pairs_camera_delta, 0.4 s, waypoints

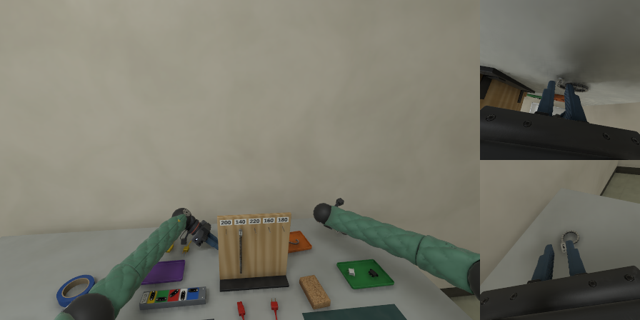R 469 302 1070, 57 37 73, 71 24 -67, 22. L -100 389 1008, 77 63 14, 10 -33 94, 17. Base. Camera 726, 0 -94 -33

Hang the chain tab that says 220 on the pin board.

R: position x=+0 y=+1 z=+0 | L: position x=+8 y=+8 z=+3 rotation rx=+0.0 ry=-0.1 rz=+0.0 | base forward=+0 left=+0 turn_left=+0.0
